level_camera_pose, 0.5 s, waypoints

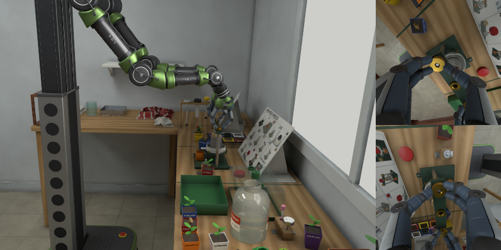R 167 428 1536, -14 99 -1, -99 -14 -3, 20, tips 0 -18 144, 12 18 146, -12 19 146. L 163 427 1689, -12 99 9, 78 15 -61, 19, tips 0 18 144, 12 -20 146, -12 -17 145. Base. Camera 1451, 1 27 96, 100 -3 0
R542607634486599499401486497020t500500500i500500500m500500500 L541607672488599509578515439019t500500500i500500500m500500500 B500500500

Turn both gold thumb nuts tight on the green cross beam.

R541607633492599511444486582005t500523488i500478491m500478491 L540607672504599513467514407004t500473486i500526488m500522491
